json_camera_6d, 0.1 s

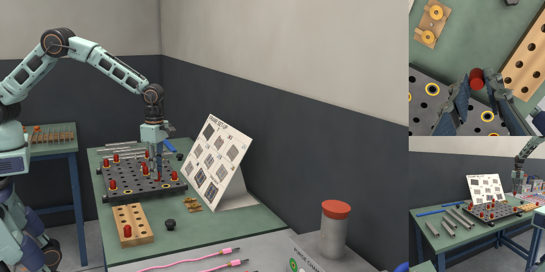R -170 128 1306, 1 96 29, -42 26 -87, 23. Base. Camera 1454, -1 -96 -29
{"arm": {"position": [-0.170, 0.128, 1.306], "rotation": [0.909, 0.111, -0.401, -0.416, 0.265, -0.870], "gripper": 0.023}, "base": [0.000, 0.000, 0.000]}

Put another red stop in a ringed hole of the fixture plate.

{"arm": {"position": [-0.164, 0.117, 1.355], "rotation": [0.909, 0.112, -0.401, -0.416, 0.268, -0.869], "gripper": 0.000}, "base": [0.000, 0.000, 0.000]}
